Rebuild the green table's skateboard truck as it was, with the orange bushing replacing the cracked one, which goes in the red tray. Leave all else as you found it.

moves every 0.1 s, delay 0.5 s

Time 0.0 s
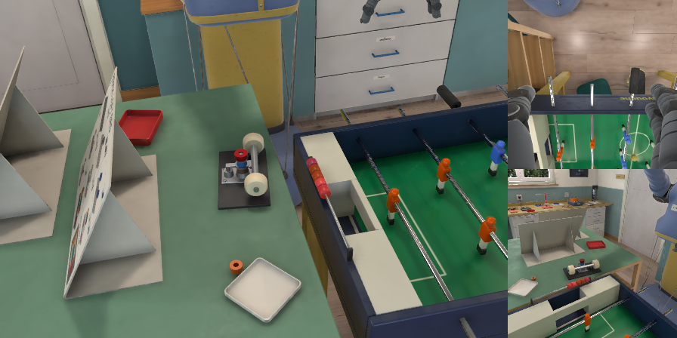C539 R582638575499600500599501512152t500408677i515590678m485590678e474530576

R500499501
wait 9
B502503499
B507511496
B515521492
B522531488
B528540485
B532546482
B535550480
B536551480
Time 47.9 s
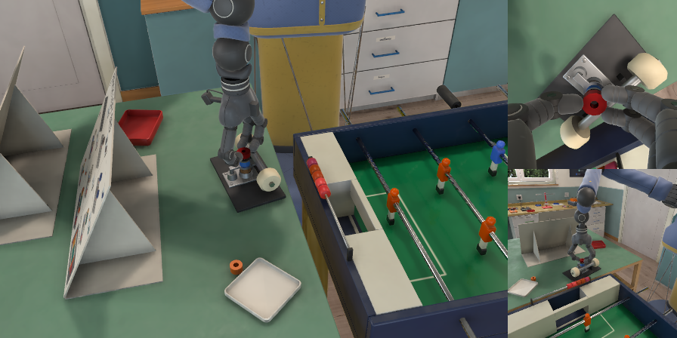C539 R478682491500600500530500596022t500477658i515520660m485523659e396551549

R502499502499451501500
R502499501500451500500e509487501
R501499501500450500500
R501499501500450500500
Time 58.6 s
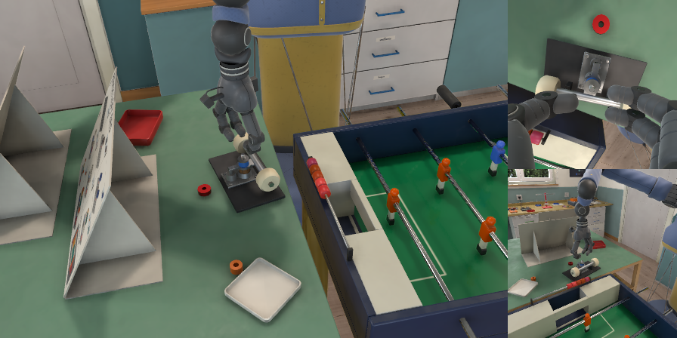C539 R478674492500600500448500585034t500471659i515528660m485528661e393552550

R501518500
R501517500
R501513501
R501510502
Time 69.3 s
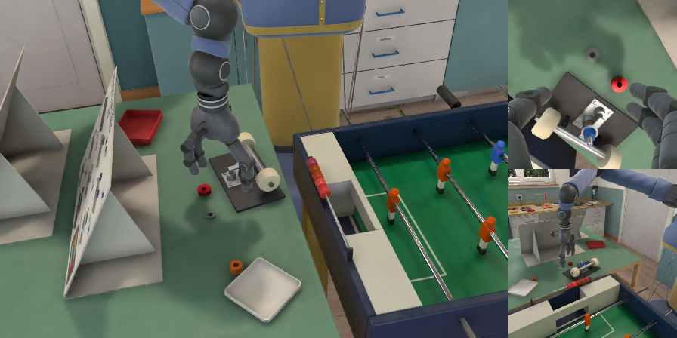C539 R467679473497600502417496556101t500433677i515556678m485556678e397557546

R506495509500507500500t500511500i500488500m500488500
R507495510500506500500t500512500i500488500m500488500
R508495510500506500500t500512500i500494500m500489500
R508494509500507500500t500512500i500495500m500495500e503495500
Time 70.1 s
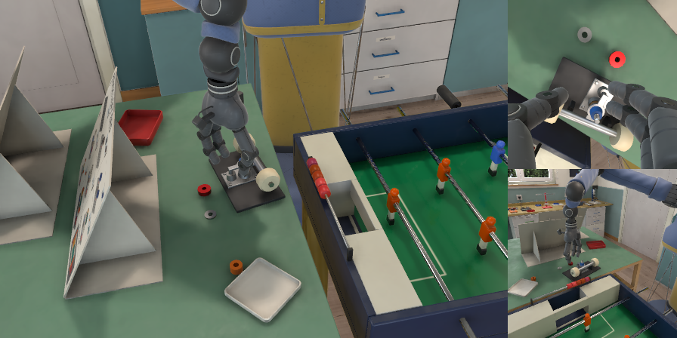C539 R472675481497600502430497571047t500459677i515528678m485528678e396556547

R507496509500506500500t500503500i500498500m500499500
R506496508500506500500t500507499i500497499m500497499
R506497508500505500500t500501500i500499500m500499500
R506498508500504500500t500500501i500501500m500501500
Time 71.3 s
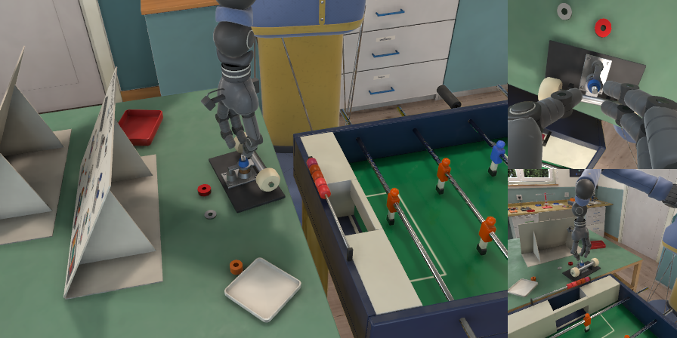C539 R478673490498600503447496585027t500474677i515524678m485524678e397551548

R501506501
R501514501
R501519500
R501520500
R501516501499500500500
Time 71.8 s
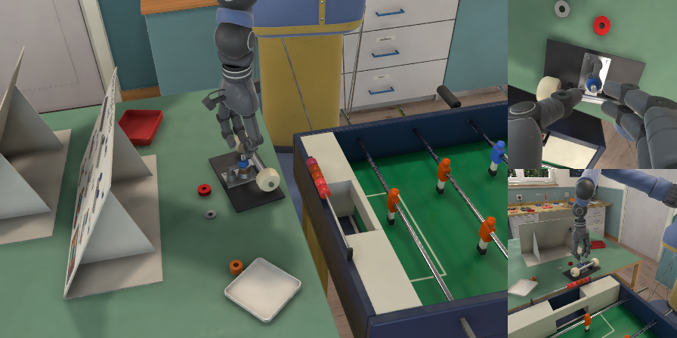C539 R479674490498600504448496585027t500474677i515524678m485524678e397551548

R500510502
R500504502e501502499
hold
hold
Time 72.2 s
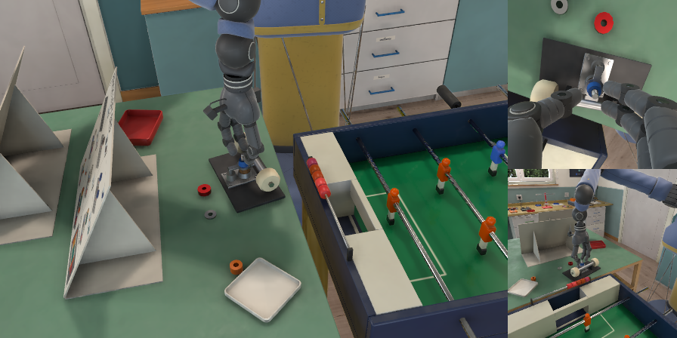C539 R479682490498600504448495585027t500474677i515524678m485524678e398556546

hold
Rt500505499i500497500m500497500
Rt500506499i500496500m500496500
Rt500506499i500496500m500496500
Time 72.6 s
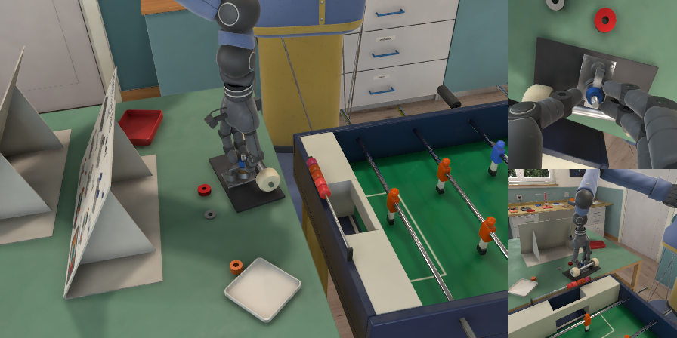C539 R478685490498600503448496585027t500474677i515524678m485524678e398557546

Rt500505500i500496500m500496500
Rt500504500i500496500m500496500
Rt500504500i500496500m500496500
Rt500504499i500497499m500497499
Rt500512494i500491496m500491496
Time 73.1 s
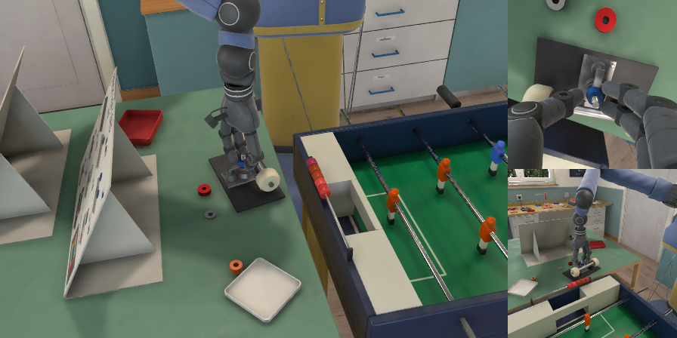C539 R478685490498600503448496585019t500479676i515521678m485521678e397557546

Rt500520490i500484493m500484493
Rt500521489i500483493m500483493
Ri500482493m500482493
Rt500520491
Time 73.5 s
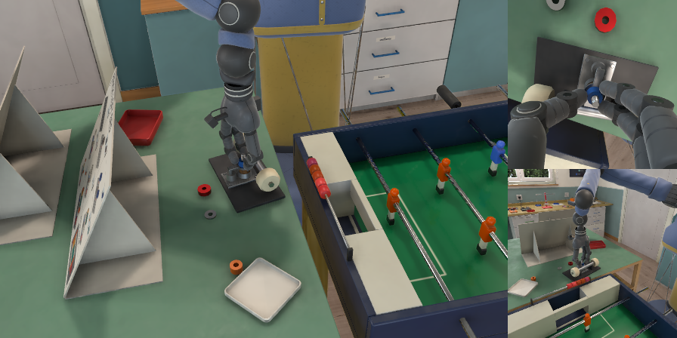C539 R478684490498600503448496585014t500482677i515519678m485519678e398557546

hold
hold
hold
R501498500
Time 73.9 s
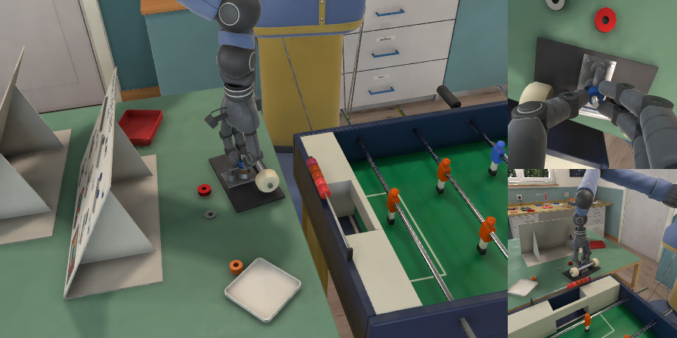C539 R478685490498600504448496585010t500485675i515517678m485517678e398557546

R501497500
R501497501
R501496501
hold
R501494501
R501492501
R501489501
R501486501t500521490i500482492m500481492
R501488501
R501489501
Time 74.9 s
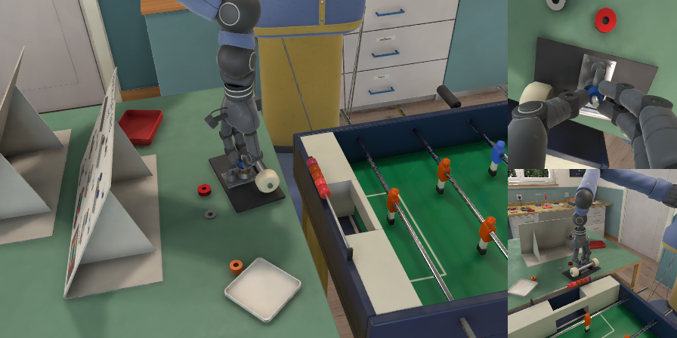C539 R478684490498600504448496585010t500485675i515517678m485517678e398557546

R501487501
R501486501
R501486501
R501487500500501500500
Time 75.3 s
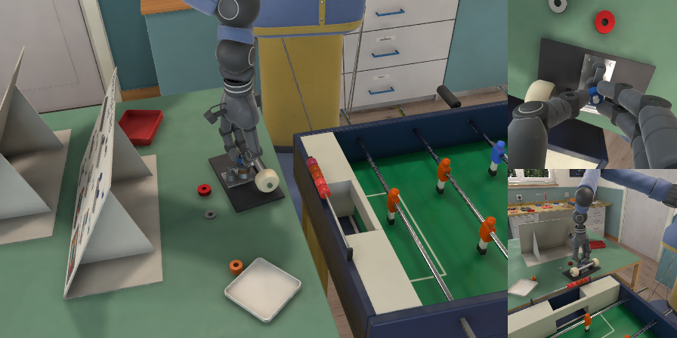C539 R478681490498600503448496585008t500486675i515515677m485517678e397555547

R502490495500503500500
R502493488500507500500
R503496479500511500500
R503499472499514500500
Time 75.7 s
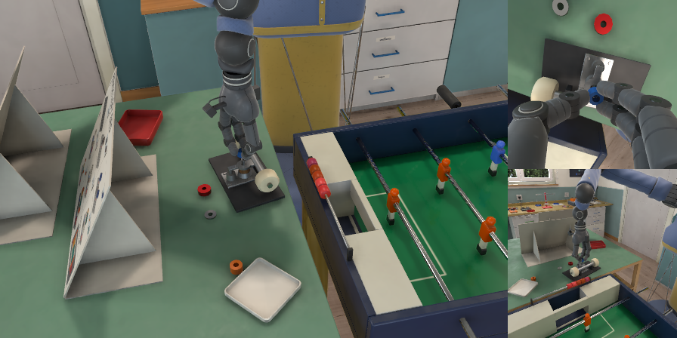C539 R478676490498600503448496585008t500486675i515515677m485517678e397553548

R502502470499516500500e514507489
R502504470499517500500
R503505470499517500500
R503507471498517500500
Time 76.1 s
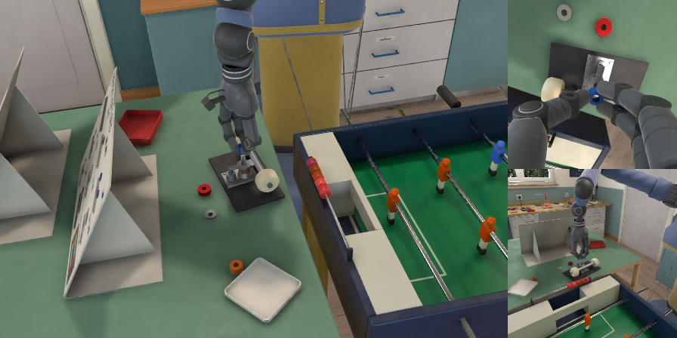C539 R479673485499600503456497590008t500486675i515515677m485517678e399553547

R503509472498517500500
R502510473498518500500
R503512473499517500500
R503513474499517501500
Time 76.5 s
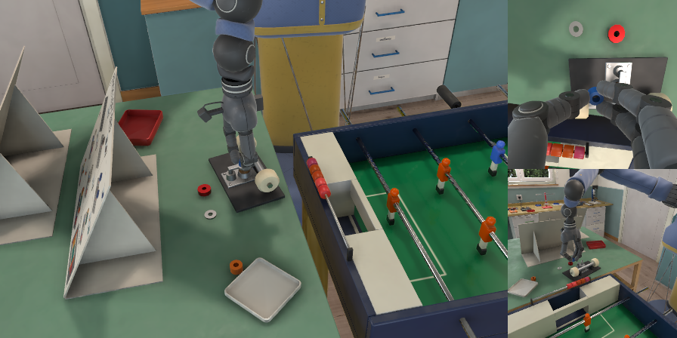C539 R480674473500600503477497597008t500486675i515515677m485517678e405556542

R503517475498517501500
R503520477498516500500
R501522485499513500500e510519492
R501521492499510500500
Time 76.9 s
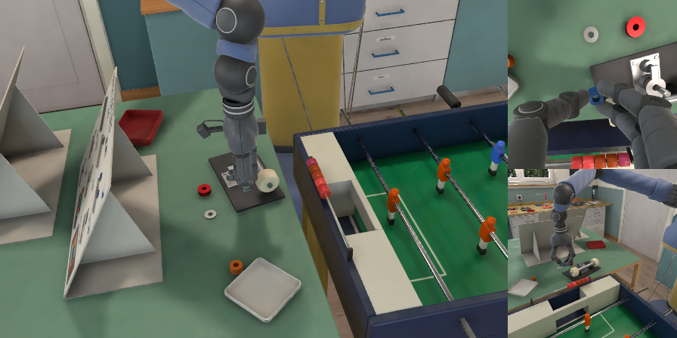C539 R481680459500600502506498600008t500486675i515515677m485517678e412563537

R501515497
R501510501
R501504502
R501500501
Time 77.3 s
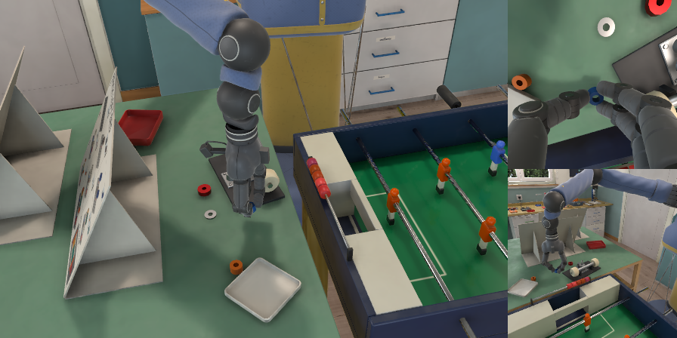C539 R482689449500600501529499596008t500486675i515515677m485517678e418570532

hold
Rt500520491i500485494m500481492
hold
R501500501
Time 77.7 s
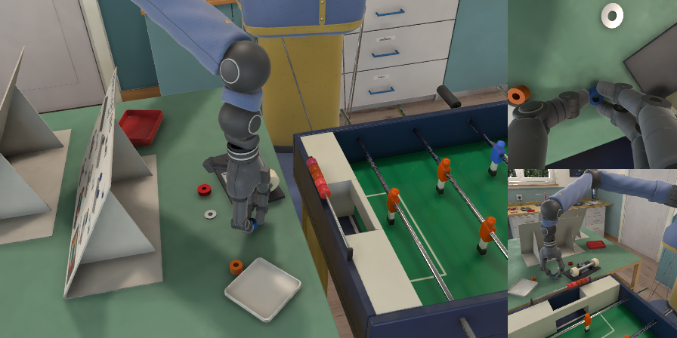C539 R482694448500600500533500594008t500486675i515515677m485517678e419574531

hold
R501501501
hold
R500501501
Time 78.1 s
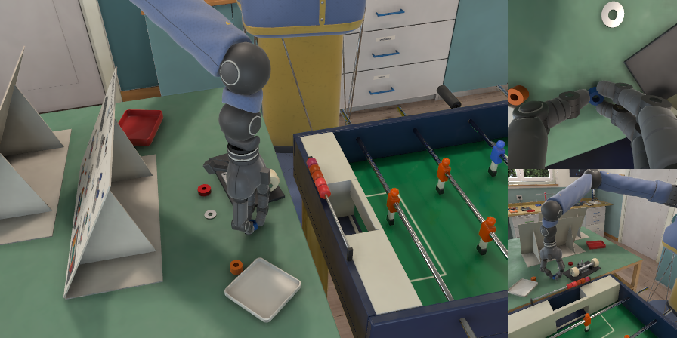C539 R482694448500600500533500594008t500486676i515515677m485516678e419574531

R500501501
R501498501
hold
hold
